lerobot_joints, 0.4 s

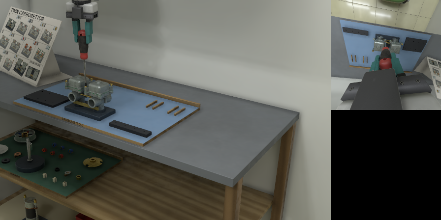R joints -59 83 89 138 -86 -96 83, 590 -30 299, 0 0 -100, -32 95 0, 31. Torso joints 593. Base. Camera -581 -1080 705, 78 48 -39, 53 -85 2
{"j1.pos": -58.8, "j2.pos": 83.5, "j3.pos": 88.6, "j4.pos": 138.2, "j5.pos": -86.4, "j6.pos": -96.0, "j7.pos": 82.6, "grip.pos": 33, "t1.pos": 592.6, "forward.pos": 0.0, "left.pos": 0.0, "turn_left.pos": 0.0}

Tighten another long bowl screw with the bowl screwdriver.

{"j1.pos": -59.3, "j2.pos": 81.9, "j3.pos": 88.2, "j4.pos": 137.8, "j5.pos": -85.9, "j6.pos": -97.1, "j7.pos": 101.1, "grip.pos": 23, "t1.pos": 592.8, "forward.pos": 0.0, "left.pos": -0.2, "turn_left.pos": 0.0}
